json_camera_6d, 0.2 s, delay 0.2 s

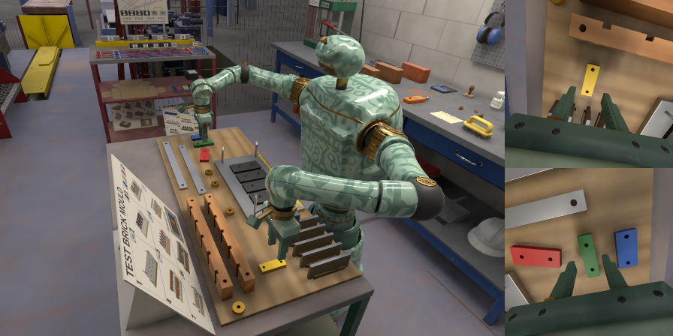R -214 -136 1387, -5 83 55, -40 -52 76, 44. L 63 207 825, -5 84 54, -39 -51 76, 44. Base. Camera 1564, 5 -84 -54
{"right": {"position": [-0.214, -0.136, 1.387], "rotation": [-0.916, 0.181, -0.357, -0.397, -0.520, 0.756], "gripper": 0.044}, "left": {"position": [0.063, 0.207, 0.825], "rotation": [-0.918, 0.175, -0.356, -0.394, -0.514, 0.762], "gripper": 0.044}, "base": [0.000, 0.000, 0.000]}

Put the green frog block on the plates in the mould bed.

{"right": {"position": [-0.214, -0.112, 1.404], "rotation": [-0.920, 0.177, -0.350, -0.389, -0.522, 0.759], "gripper": 0.044}, "left": {"position": [0.063, 0.207, 0.825], "rotation": [-0.918, 0.175, -0.356, -0.394, -0.514, 0.762], "gripper": 0.044}, "base": [0.000, 0.000, 0.000]}
